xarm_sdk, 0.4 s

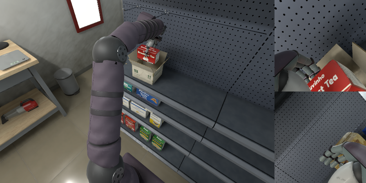R 402 -394 322, 59 80 -10, 80 -59 -3, 114, tips 15 -24 137, 21 109 141, 4 109 141, -13 110 136, -28 111 118. L 712 466 208, -1 19 -98, -100 -5 0, 59, tips 16 -1 141, 21 -75 141, 4 -75 141, -12 -74 136, -27 -73 120. Camera 35 49 664, 54 42 -73, 61 -79 0
right.set_servo_cartesian([401.6, -393.7, 322.4, -165.6, -83.8, 39.3])
right.set_gripper_position(850)
right.move_thumb(15.1, -24.4, 137.4)
right.move_index(21.1, 109.2, 140.6)
right.move_middle(3.9, 109.5, 140.5)
right.move_ring(-12.6, 110.0, 135.9)
right.move_little(-28.1, 111.1, 118.2)
left.set_servo_cartesian([711.6, 466.3, 208.0, 180.0, 11.2, -87.1])
left.set_gripper_position(436)
left.move_thumb(16.3, -1.4, 140.6)
left.move_index(21.0, -75.2, 141.1)
left.move_middle(3.6, -74.9, 140.6)
left.move_ring(-12.4, -74.4, 135.8)
left.move_little(-27.1, -73.5, 120.4)

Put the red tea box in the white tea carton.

right.set_servo_cartesian([401.6, -393.8, 322.3, -165.9, -83.8, 39.6])
left.set_servo_cartesian([712.8, 466.5, 109.1, 180.0, 11.2, -87.2])
left.set_gripper_position(325)
left.move_thumb(11.3, -26.4, 137.6)
left.move_index(20.5, -58.4, 137.5)
left.move_middle(3.9, -65.0, 138.2)
left.move_ring(-12.4, -70.4, 135.8)
left.move_little(-28.1, -72.5, 120.4)
